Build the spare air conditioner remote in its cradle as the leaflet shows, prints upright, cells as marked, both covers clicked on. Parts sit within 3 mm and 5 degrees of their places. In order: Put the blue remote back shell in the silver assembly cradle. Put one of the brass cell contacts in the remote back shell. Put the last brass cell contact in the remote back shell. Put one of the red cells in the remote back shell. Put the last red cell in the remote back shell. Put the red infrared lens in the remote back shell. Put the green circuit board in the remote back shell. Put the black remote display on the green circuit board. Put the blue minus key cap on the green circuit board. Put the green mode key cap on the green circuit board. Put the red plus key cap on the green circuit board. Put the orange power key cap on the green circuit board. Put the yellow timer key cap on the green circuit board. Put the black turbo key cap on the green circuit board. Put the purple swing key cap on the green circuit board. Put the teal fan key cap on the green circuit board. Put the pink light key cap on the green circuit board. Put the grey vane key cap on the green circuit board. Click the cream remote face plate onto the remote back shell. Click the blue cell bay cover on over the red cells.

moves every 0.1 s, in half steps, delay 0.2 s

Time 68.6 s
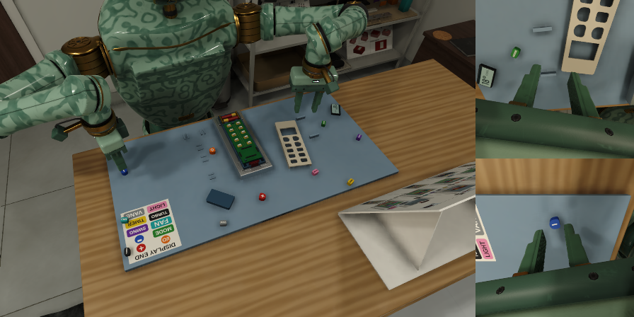C552 R421656371500600501444499583027e352619368 L548651416500600499400500497038e581614474

L597506561502520499500
L574518546499516498500
L548526530499510498500
L523526515
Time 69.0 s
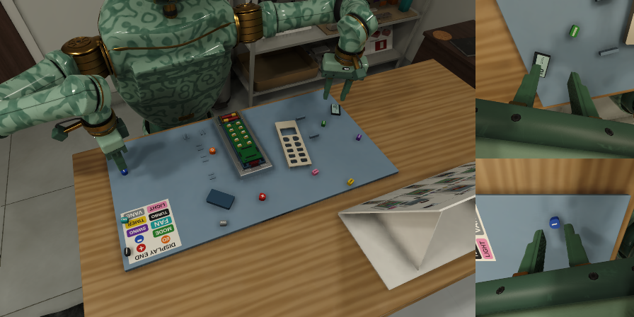C552 R421656371500600501444499583027e352619368 L570652430500600500401500513038e581617496

L506518504
L500508500
hold
hold
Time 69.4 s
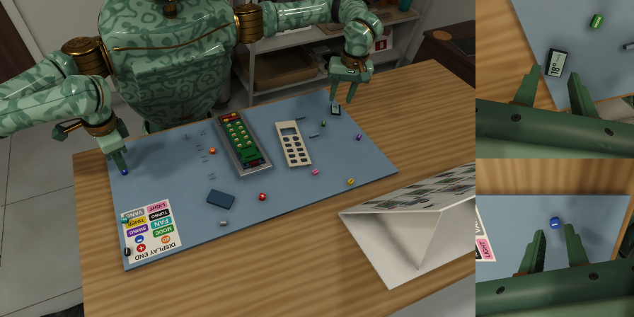C552 R421657371500600501444499583027e352619368 L575657432501600500401501516038e580619502

L499508503
L499520503502502499500
L499528503
L498530501500500500500
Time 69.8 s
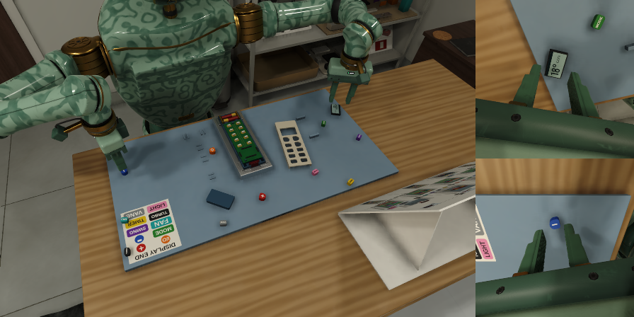C552 R421656371500600501444499583027e352619368 L574659432501600500401501516038e580619502

L498526501
L500520500
L500512500
L499504503500500500482
